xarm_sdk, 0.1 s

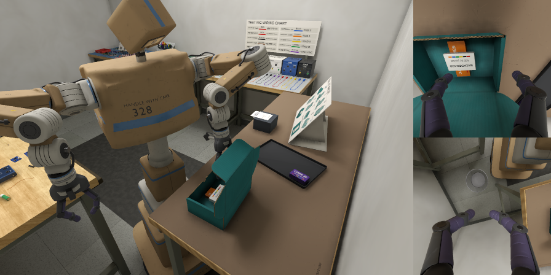R 308 -363 176, 0 0 -100, 0 100 0, 27, tips 0 -22 146, 0 21 147. L 349 153 123, 15 5 -99, -37 93 -1, 115, tips 0 66 146, 0 -65 147. Base. Camera 883 -277 719, -70 45 -55, 56 83 -5
right.set_servo_cartesian([308.3, -363.0, 175.7, 179.7, 0.2, -179.9])
right.set_gripper_position(180)
right.move_thumb(0.0, -21.9, 145.7)
right.move_index(0.0, 21.3, 146.7)
left.set_servo_cartesian([348.9, 152.7, 123.2, -179.3, 8.8, -158.0])
left.set_gripper_position(772)
left.move_thumb(0.0, 66.2, 146.3)
left.move_index(0.0, -65.0, 147.0)
base.move(0.0, 0.0, 0.0)

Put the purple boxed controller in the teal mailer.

right.set_servo_cartesian([308.4, -362.8, 176.1, 179.8, 0.2, -179.9])
right.set_gripper_position(178)
right.move_thumb(0.0, -21.8, 145.7)
right.move_index(0.0, 21.2, 146.8)
left.set_servo_cartesian([322.9, 202.0, 122.0, -180.1, 5.4, -158.1])
left.set_gripper_position(773)
left.move_thumb(0.0, 66.1, 146.3)
left.move_index(0.0, -65.9, 146.8)
